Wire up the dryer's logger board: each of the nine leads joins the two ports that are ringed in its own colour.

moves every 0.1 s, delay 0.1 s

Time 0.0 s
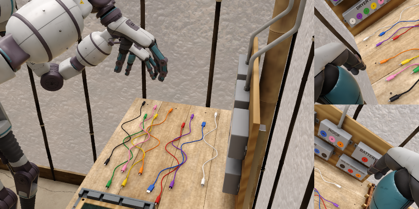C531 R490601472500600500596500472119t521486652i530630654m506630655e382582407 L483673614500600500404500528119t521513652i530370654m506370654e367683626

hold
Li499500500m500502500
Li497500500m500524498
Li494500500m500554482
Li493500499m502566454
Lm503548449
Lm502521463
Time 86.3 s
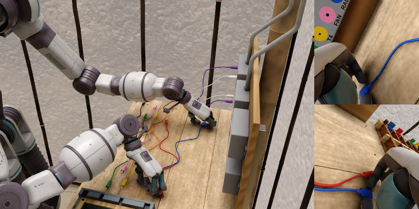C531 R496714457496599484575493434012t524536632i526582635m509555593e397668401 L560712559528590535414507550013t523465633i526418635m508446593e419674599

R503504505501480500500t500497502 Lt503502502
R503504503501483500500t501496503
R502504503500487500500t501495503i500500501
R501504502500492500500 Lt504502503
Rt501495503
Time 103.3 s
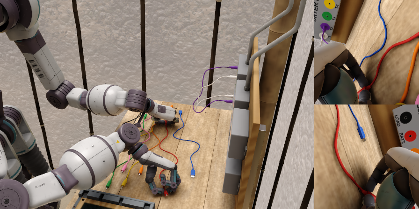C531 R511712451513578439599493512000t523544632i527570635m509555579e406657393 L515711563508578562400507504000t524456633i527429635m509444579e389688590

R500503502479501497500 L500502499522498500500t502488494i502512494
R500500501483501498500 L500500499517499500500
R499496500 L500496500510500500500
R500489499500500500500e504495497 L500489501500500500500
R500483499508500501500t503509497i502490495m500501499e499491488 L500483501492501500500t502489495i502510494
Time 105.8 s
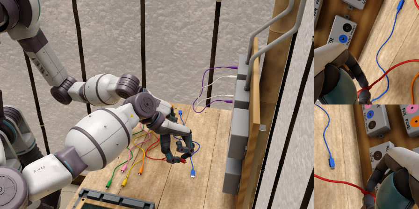C531 R526674454523589462583502556000t524544633i527570635m509556579e415632377 L515693537535586538415512552000t524456633i528430636m509444579e391686600

R516475501509481505500 L502500473491519501500
R516475501509481504500 L502499473491519501500
R515475501509482504500 L501498473490519501500
R514475501509482503500 L502498473490519501500
R514476502509481503500 L502498473490519502500
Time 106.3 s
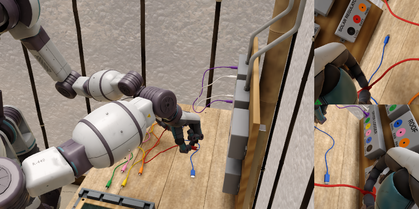C531 R533662456525595483561498579000t524545632i530570635m509556579e419623374 L516692522542590512436520574000t524456633i527430636m509444579e397681608

R516477501509481503500 L503498473491519502500
R520477500509481503500 L503498472491518502500
R524478499509482502500 L504498472491518502500
R529484498507486501500 L504498472490519503500
R530490496504492501500 L504496472490519503500
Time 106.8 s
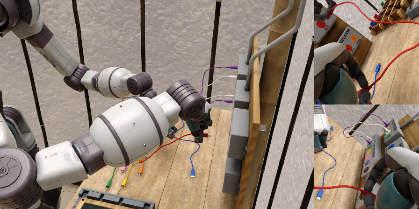C531 R543650457524597505533487594000t524545632i530570635m509556579e428620380 L517691507540591487461530587000t524456633i527430636m509444579e409674614

R524496496501496501500 L504496472491519503500
R515498496 L504496470491519503500
R507499497500500500500 L505495469491519503500
Rt502507498i499490495m500500499 L506495468491519503500
Rt502504499i498494497 L510495467491518503500
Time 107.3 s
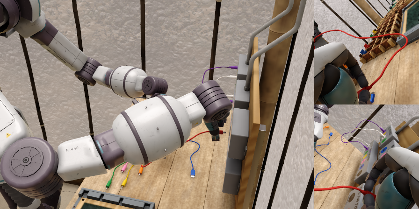C531 R552648455522597509528485595000t524545632i530570635m509556579e434619385 L518689491527589462489542590000t524456633i527430636m509444579e423667610

L513495465491518503500
L520495462491518503500
L527494460492517502500
L536493462495511502500
L543494467498505501500
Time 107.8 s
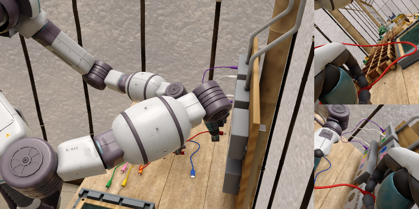C531 R552648455522597509528485595000t524544633i527570635m509556578e434619385 L526685472509582444514555582000t524456633i527430636m509444579e440661585

L545495475
L543497481
L538498487
L533500490
L524501494
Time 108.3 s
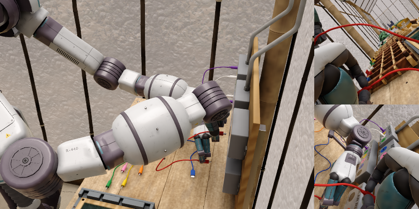C531 R552649455522597509528485595000t524544633i527570635m509556578e434619385 L547683460506582442516556581000t524456633i527430636m509444579e455645563

L516500497
L507500499
Lt502491496i502509495m500500499
L500500500t502494497i501505497
hold
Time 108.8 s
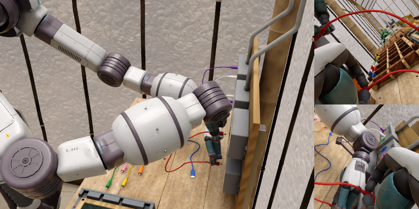C531 R552649455522597509528485595000t524544633i527570635m509556578e434620385 L552683459507582443515555582000t524456633i527430636m509444578e458641559

hold
R502500500 L501500499500501499500
R504500499501500501500 L503501498500502498500e505491498
R506500499501500502500 L505501497499502498500e507487496
R507500498501500503500 L506502498499502498500e507487494
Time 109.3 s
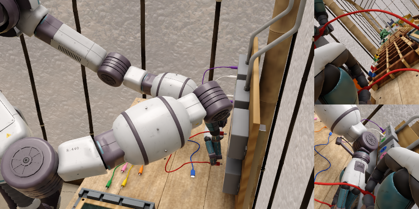C531 R552648455521597510528485595000t524544633i527570635m509556578e435619386 L553684458508582443518555581000t524456633i527429635m509444578e460638558

R506500499 L505501498e505489494
R505499499 L504500499e504491496
R503499499 L503499500e504492499
R502499499 L502499500e503493499
R502501499 L502501500e503494500
